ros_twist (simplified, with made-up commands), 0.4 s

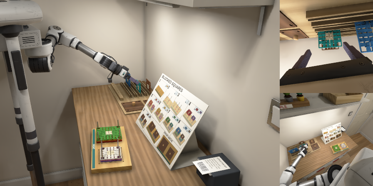R 803 21 110, 76 -22 -62, 19 97 -11, 104. Base. Camera -34 -1385 702, 49 78 -38, 85 -53 0

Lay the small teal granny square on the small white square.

twist: {linear: {x: 0.018, y: 0.023, z: 0.007}, angular: {x: 0.21, y: -0.12, z: -0.10}}
gripper: {position: 0.104}
cmd_vel: {linear: {x: 0.000, y: 0.000}, angular: {z: 0.000}}
